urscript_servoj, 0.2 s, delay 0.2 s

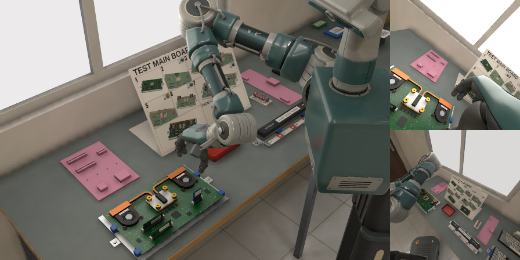R joints 105 25 -119 141 64 -109 160, 377 -107 987, 12 -11 -99, 70 -70 16, 60, tips 15 9 124, 24 84 126, 7 84 126, -10 41 66, -21 39 59. Torso joints 728. Base. Camera 325 781 1802, 4 -78 -63, -100 -5 0
servoj([1.8299, 0.4401, -2.0814, 2.4534, 1.1255, -1.9015, 2.7946])
rq_move(97)
set_thumb([0.015, 0.009, 0.124])
set_index([0.024, 0.084, 0.126])
set_middle([0.007, 0.084, 0.126])
set_ring([-0.010, 0.041, 0.066])
set_little([-0.021, 0.039, 0.059])
set_torso([0.728])
set_base([0.000, 0.000, 0.0000])

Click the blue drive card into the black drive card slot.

halt
